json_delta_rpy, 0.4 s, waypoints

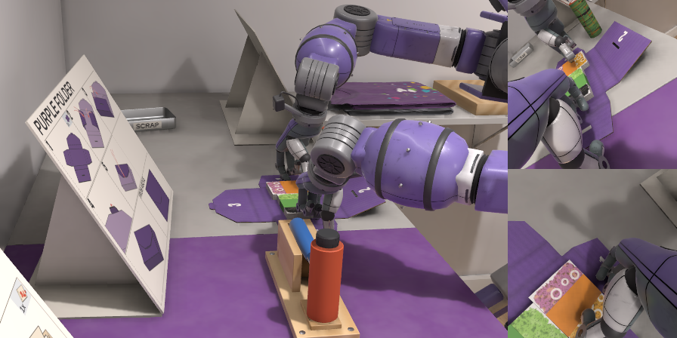R 550 -68 7, -9 32 -94, 24 -91 -33, 29, tips 16 17 107, 16 76 106, 6 44 75, -10 40 66. L 547 126 5, 0 -7 -100, -1 100 -7, 30, tips 17 -16 107, 16 -78 107, 6 -44 74, -9 -40 66. Base. Camera 827 1100 481, -15 -93 -35, -99 15 3

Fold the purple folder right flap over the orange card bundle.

{"right": {"position": {"x": -0.2, "y": 0.8, "z": -2.9}, "rotation": {"roll": 0.2, "pitch": 0.2, "yaw": 0.6}, "grip": 0.32, "thumb": {"thumb_x": 0.9, "thumb_y": 0.4, "thumb_z": -0.5}, "index": {"index_x": -0.5, "index_y": 3.5, "index_z": 2.6}, "middle": {"middle_x": 0.0, "middle_y": 0.0, "middle_z": -0.1}, "ring": {"ring_x": -0.1, "ring_y": -0.4, "ring_z": 0.6}}, "left": {"position": {"x": 1.1, "y": -3.7, "z": -8.9}, "grip": 0.32, "thumb": {"thumb_x": 0.1, "thumb_y": 1.0, "thumb_z": 0.1}, "index": {"index_x": 0.1, "index_y": -0.2, "index_z": 0.1}, "middle": {"middle_x": 0.0, "middle_y": 0.0, "middle_z": -0.7}, "ring": {"ring_x": 0.0, "ring_y": 0.0, "ring_z": 1.0}}, "base": {"forward": 0.2, "left": 0.2, "turn_left": 0.0}}
